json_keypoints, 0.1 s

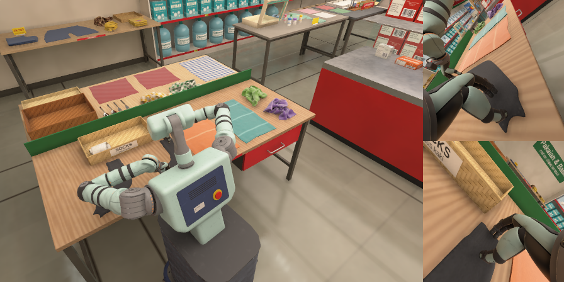R 634 -205 774, 0 0 -100, 100 -5 0, 38, tips 13 14 105, 18 65 105, 4 64 106. L 379 -30 774, 0 0 -100, -48 88 0, 38, tips 13 -14 104, 18 -64 105, 3 -65 105. Base. Camera -509 396 1814, 58 -50 -64, -65 -76 0
{"right": {"points": [634.0, -204.8, 894.2, 604.9, -203.3, 774.2, 663.0, -206.0, 774.2], "thumb": [12.7, 13.8, 104.6], "index": [17.5, 64.8, 105.1], "middle": [3.9, 64.3, 105.6]}, "left": {"points": [378.9, -29.8, 894.3, 365.4, -4.8, 774.1, 393.0, -55.7, 774.4], "thumb": [12.6, -13.9, 104.2], "index": [17.5, -64.3, 105.1], "middle": [3.5, -64.7, 105.3]}, "base": [0.0, 0.0, 0.000]}

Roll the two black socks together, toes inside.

{"right": {"points": [634.1, -204.2, 891.4, 605.1, -202.6, 771.4, 663.2, -205.4, 771.4], "thumb": [12.8, 13.6, 104.6], "index": [17.8, 64.1, 105.2], "middle": [3.8, 63.8, 105.1]}, "left": {"points": [379.0, -30.1, 891.8, 365.3, -4.9, 771.6, 393.1, -56.1, 771.9], "thumb": [12.7, -13.8, 104.5], "index": [17.5, -64.8, 105.2], "middle": [3.5, -64.7, 104.9]}, "base": [0.0, -0.2, 0.000]}
